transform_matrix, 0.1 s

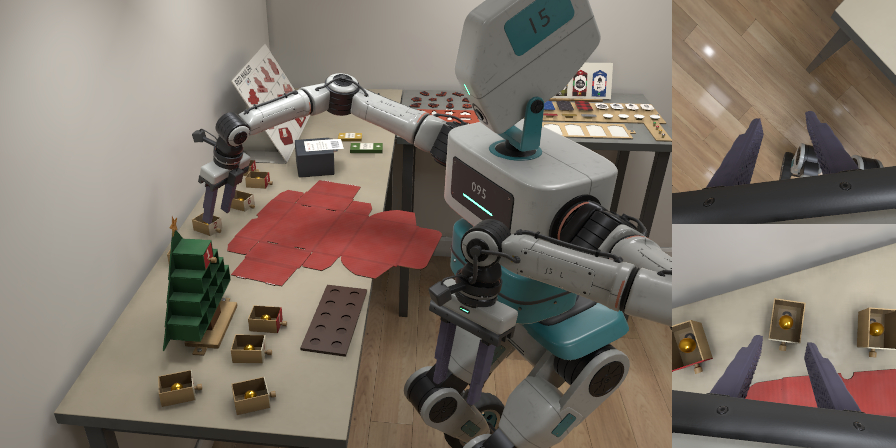R 573 -502 863, 19 -29 -94, -84 -54 0, 56. L 374 288 883, 16 6 -98, 35 -94 0, 57. Base. Camera 851 926 1649, -34 -79 -50, -91 41 -3
right matrix: 0.502 -0.845 0.185 0.573 -0.793 -0.535 -0.290 -0.502 0.344 -0.001 -0.939 0.863; gripper: 0.056
left matrix: 0.923 0.350 0.162 0.374 0.344 -0.937 0.061 0.288 0.173 0.000 -0.985 0.883; gripper: 0.057
base: 0.000 0.000 0.000

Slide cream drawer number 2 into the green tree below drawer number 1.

right matrix: 0.502 -0.845 0.185 0.576 -0.794 -0.535 -0.290 -0.509 0.344 -0.001 -0.939 0.843
